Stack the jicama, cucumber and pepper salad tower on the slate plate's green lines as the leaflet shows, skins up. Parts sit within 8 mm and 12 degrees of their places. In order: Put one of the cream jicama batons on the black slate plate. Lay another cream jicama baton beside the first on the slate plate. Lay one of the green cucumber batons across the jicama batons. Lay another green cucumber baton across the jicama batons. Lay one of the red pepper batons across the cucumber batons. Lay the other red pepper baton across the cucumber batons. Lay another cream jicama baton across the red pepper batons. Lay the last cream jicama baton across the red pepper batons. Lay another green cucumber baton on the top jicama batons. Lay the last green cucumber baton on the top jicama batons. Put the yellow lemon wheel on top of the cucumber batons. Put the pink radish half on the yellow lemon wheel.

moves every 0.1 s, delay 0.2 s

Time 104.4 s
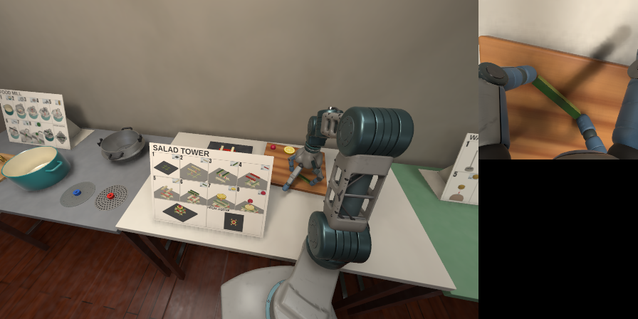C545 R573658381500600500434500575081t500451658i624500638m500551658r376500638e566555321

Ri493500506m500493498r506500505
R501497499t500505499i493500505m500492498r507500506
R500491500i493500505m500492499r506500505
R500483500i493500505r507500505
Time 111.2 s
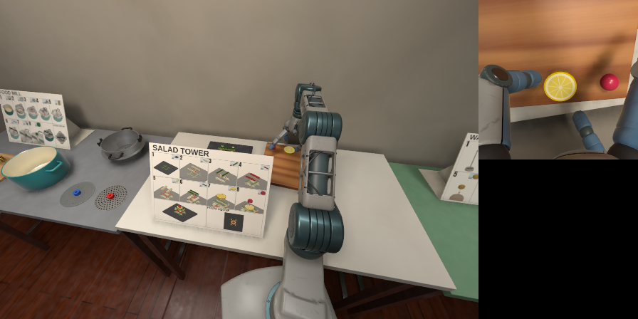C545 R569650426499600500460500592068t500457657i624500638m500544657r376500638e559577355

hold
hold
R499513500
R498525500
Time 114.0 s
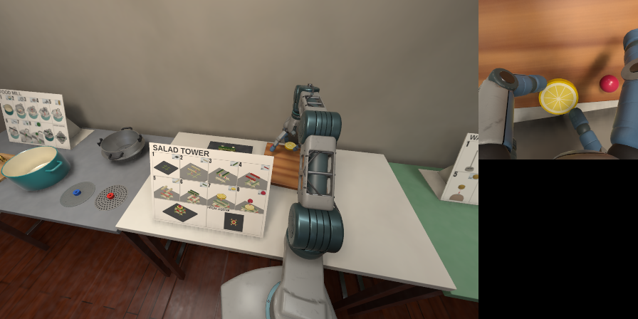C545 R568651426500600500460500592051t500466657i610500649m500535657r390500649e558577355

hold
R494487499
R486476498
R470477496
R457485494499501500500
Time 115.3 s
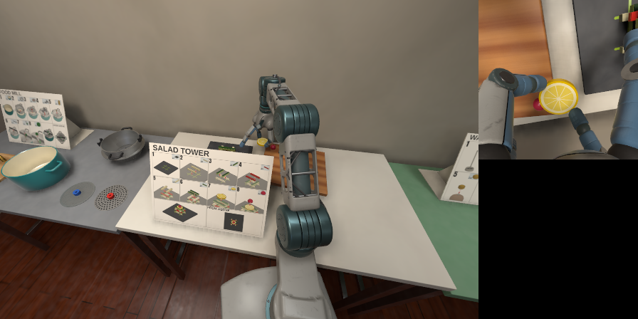C545 R527640420500600500462500593051t500466657i610500649m500535657r390500649e535569349

R448497492500501500500e473502499
R448498492
R451501493
R456505494
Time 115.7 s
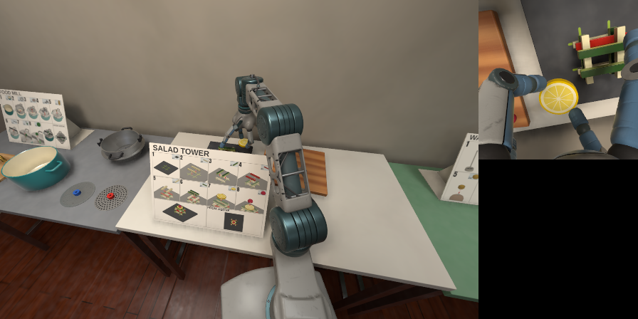C545 R504639417500600500464500593051t500466657i610500649m500535657r390500649e524569348

R469513496
R484519498
R496517500
R499511500t500503499i499500501m500496499
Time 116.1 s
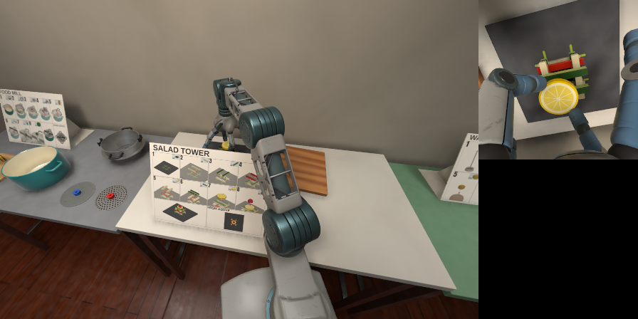C545 R488642415500600500464500593051t500466657i610500649m500535657r390500649e516572349

R500505499t500501500i499500500m500499500
Rt500499500i501500500m500501500
R501500500t500497500i501500499m500503500
Rt500495500m500505500
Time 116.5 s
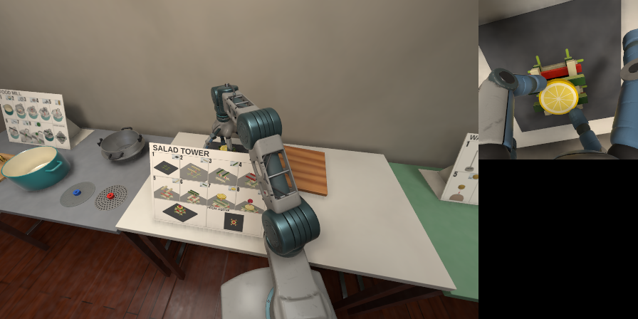C545 R488647415500600500464500593052t500466657i609500649m500536657r390500649e516572349

Rt500493500i506500495m500505500r493500495
Ri510500493r490500492
Ri508500494r489500491
Ri507500495r492500493
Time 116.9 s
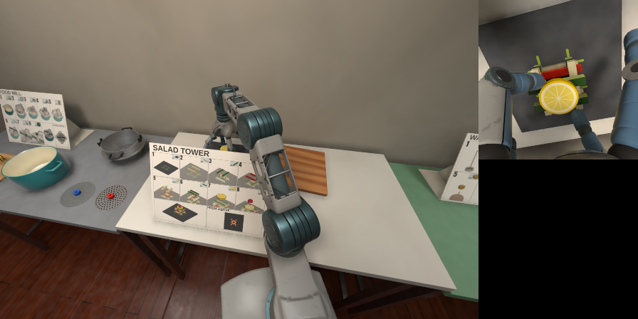C545 R488647415500600500464500593063t500459657i613500646m500541657r387500647e516572349

Ri505500496r495500496
hold
Ri502500498r498500499
hold
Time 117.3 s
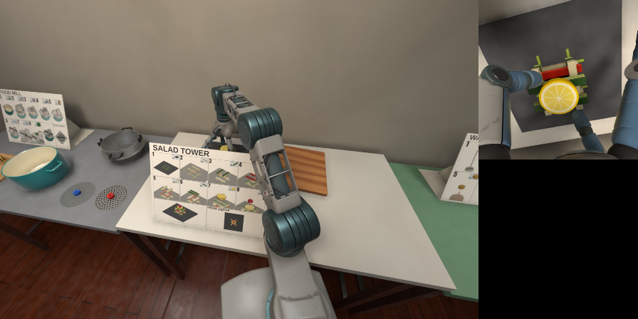C545 R488647415500600500464500593066t500457657i623500639m500542657r376500638e516572349

R500497500t500505500m500494500
R503485501t500511500m500488500
R509473503t500511500
R526476507t500502500i499500500m500495499r501500501
R542488512t500503500i500500499m500498500r500500499
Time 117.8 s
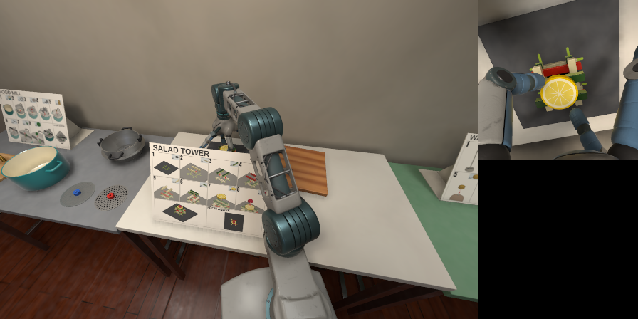C545 R489641415500600500463500593047t500467657i624500638m500533657r376500638e517571349

R552498515i499500501m500496499r501500500
R552503515500499500500i501500499m500499500r499500499
R551505515500498500500t500502499i499500501m500496499r501500501
R552505515t500500501i501500499m500501501r499500500
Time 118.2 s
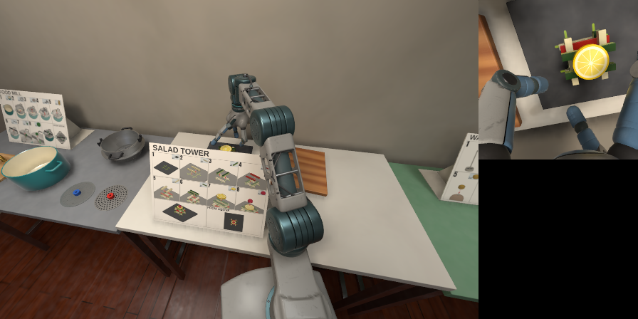C545 R509638421500600500463500593041t500470657i623500639m500530657r377500638e527571351

R552506515500499500500t500500501
R552506515500499500500
R551508514
R549512514500499499500
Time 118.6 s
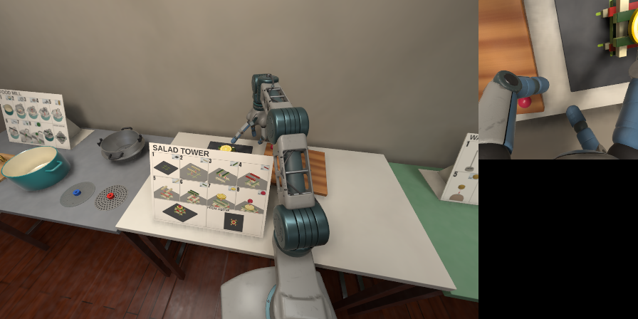C545 R531641427500600500461500592041t500470658i624500638m500530657r376500638e538575356

R537519511
R524524507
R511517504
R504506501
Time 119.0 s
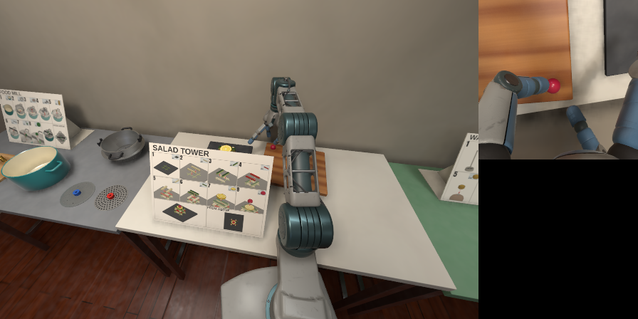C545 R547648432500600499460501592041t500470658i624500638m500530658r376500638e546581360

hold
hold
hold
hold
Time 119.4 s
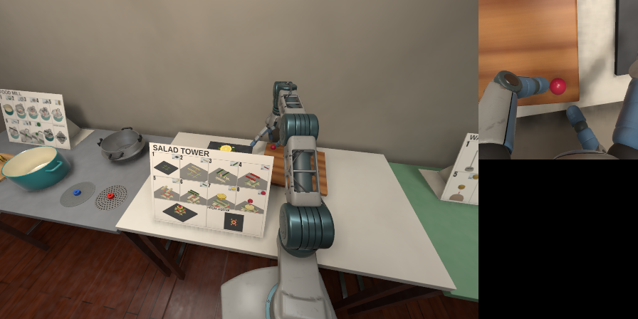C545 R548650432500600500460500592042t500470658i624500638m500530658r376500638e546582360

R500511500
R500522500
R501523501
R500516500
R500508500
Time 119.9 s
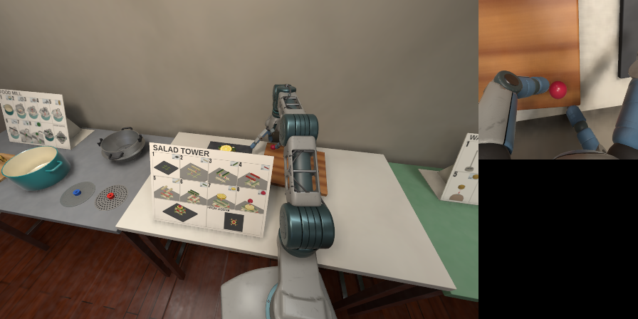C545 R548656432500600500460501592042t500470658i624500638m500530658r376500638e546583360

hold
Rt500499500
Rt500507500m500494500
Rt500513500m500488500
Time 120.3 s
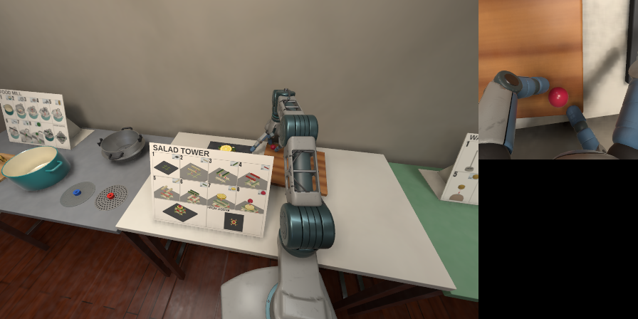C545 R548658432500600500460500592041t500470658i624500638m500530657r376500638e547583361

Rt500513500m500488500
Rt500502499m500497499
R500500500t500502498i496500504m500495497r502500502
R500495500i495500505r504500504
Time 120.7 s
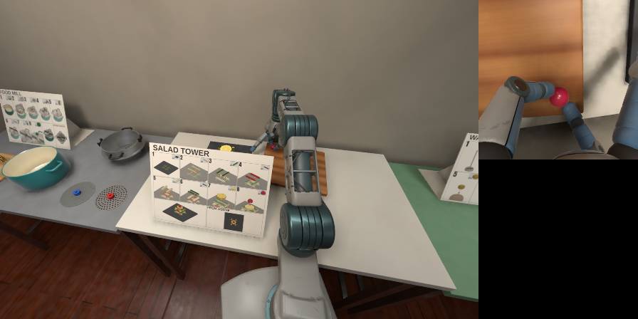C545 R548658432500600500460500592023t500480658i624500638m500522658r376500638e547583361

R500486500t500505499i493500506m500494499r505500505
R500479500i496500503m500495499r505500504
R500479500
R500486500i496500503r502500502
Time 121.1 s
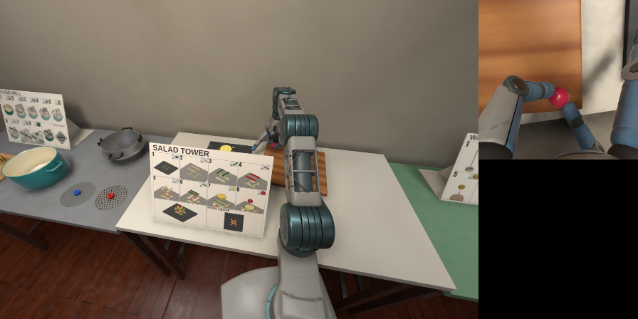C545 R548653432500600500460500592022t500480658i618500644m500521658r381500642e546582360

Ri495500504r505500503
hold
hold
R495486499m500494497r503500502
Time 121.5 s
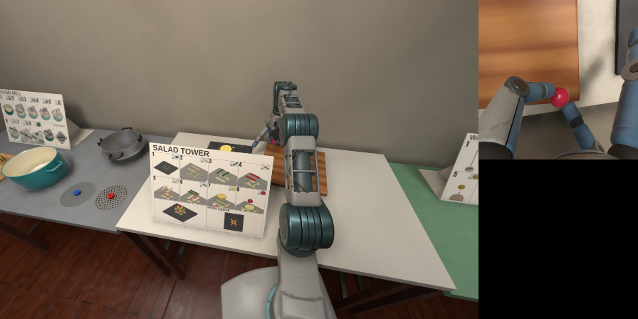C545 R548650432500600500460500592022t500481658i613500647m500522658r386500646e546582360

R488473496
R472473492
R457482488
R447490485
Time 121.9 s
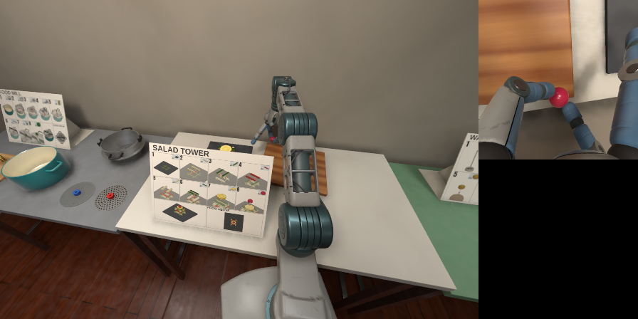C545 R543642430500600500460500592022t500481658i612500648m500521658r389500648e543579358

R446493484
R447495484
R447496485
R446496485e479497491
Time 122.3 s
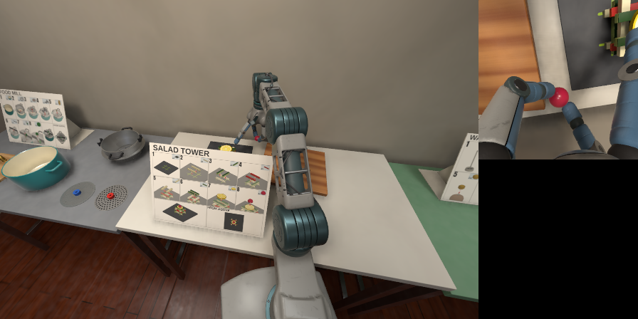C545 R520638424501600500460500592022t500481658i612500648m500521657r389500648e532573353

R447496485e479499493
R449498485e476500494
R452503486e476501495
R465512490e482502497
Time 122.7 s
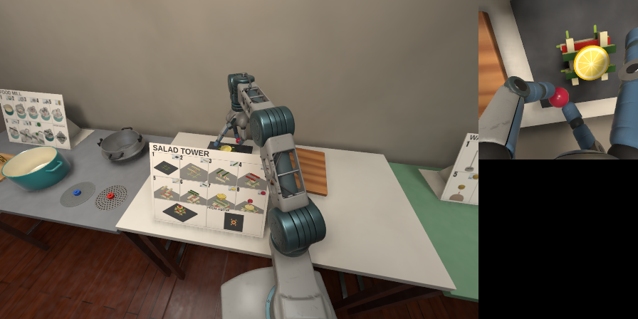C545 R498637418501600500460500592022t500481658i612500648m500521657r389500648e521572350

R482518495
R494517498500500501500
R498512499t500503499m500496499
R500506500t500501500m500499500
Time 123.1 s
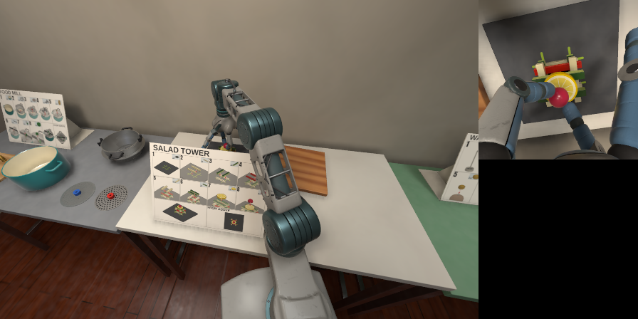C545 R488643415501600500460500592022t500481658i612500648m500521657r389500648e516572349

Rt500499500m500501500
Rt500497500m500503500
Rt500495500m500505500
Rt500490499i506500496m500508499r494500496
Rt500490499i508500493m500508499r491500493
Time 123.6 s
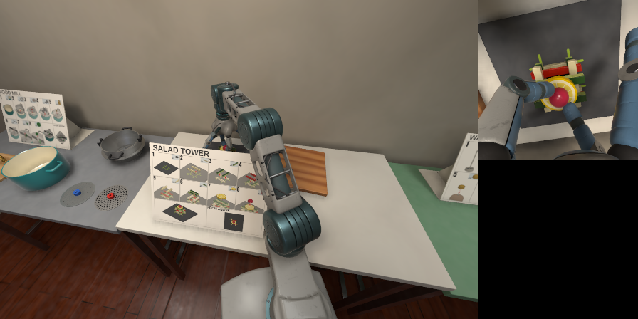C545 R488645415500600500460500592026t500479658i612500648m500523658r389500648e516572349

Ri509500493m500506500r490500493
Rt500500501i506500494m500500501r493500494
Rt500502501i504500496r495500496
Rm500497500
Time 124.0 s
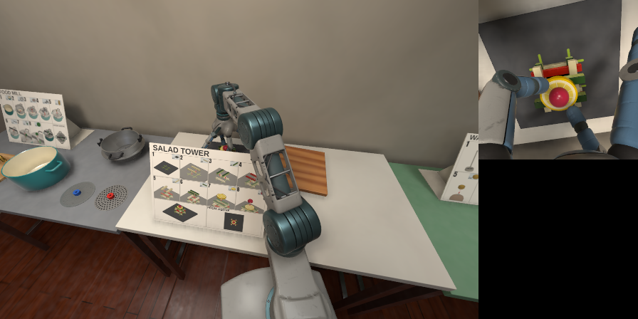C545 R488645415500600500460500592044t500469657i620500641m500531657r380500641e517572349

Rt500501500
Ri501500499
R500498500t500495500m500505500
R500486500t500490500m500511500
R499473498
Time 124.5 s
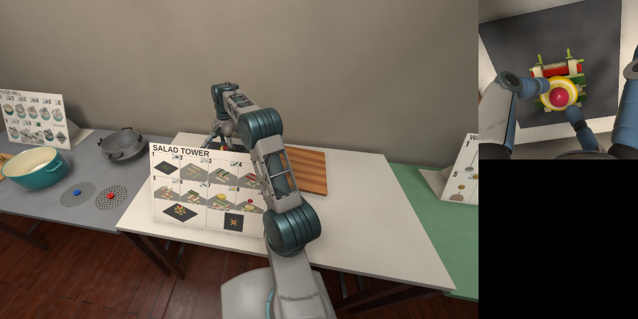C545 R488644415500600500460500592041t500470658i624500638m500530658r376500639e517572349

R495468487
R490470475
R488478470
R489487472
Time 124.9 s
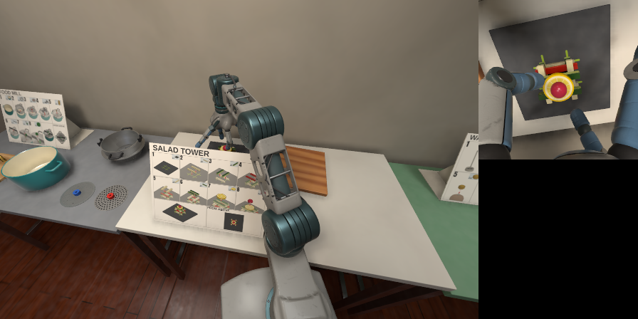C545 R485633410500600500460500592059t500461658i624500638m500539658r376500639e516568344

R493495483
hold
hold
hold
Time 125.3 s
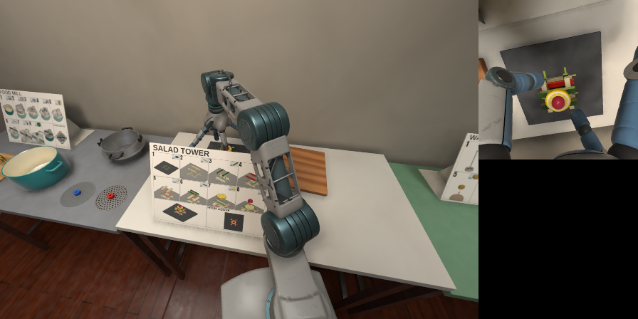C545 R482629402500600500460500592060t500461658i624500638m500540658r376500639e517563339

hold
hold
R500500500
hold
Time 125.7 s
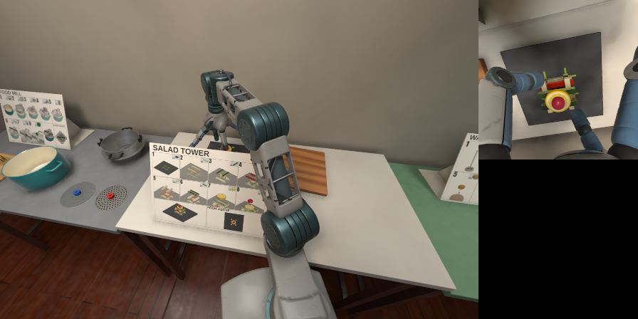C545 R482629402500600500460500592060t500461658i624500638m500540658r376500639e517563339

hold
hold
hold
hold
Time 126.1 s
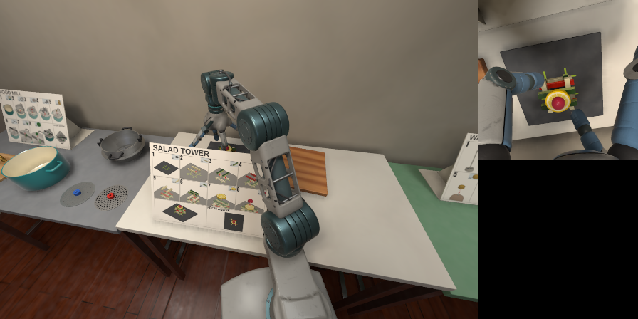C545 R482629402500600500460500592060t500461658i624500638m500540658r376500639e517563339

hold
hold
hold
hold
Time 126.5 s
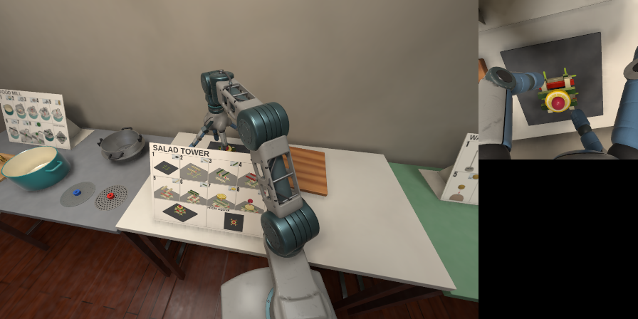C545 R482629402500600500460500592060t500461658i624500638m500540658r376500639e517563339

done
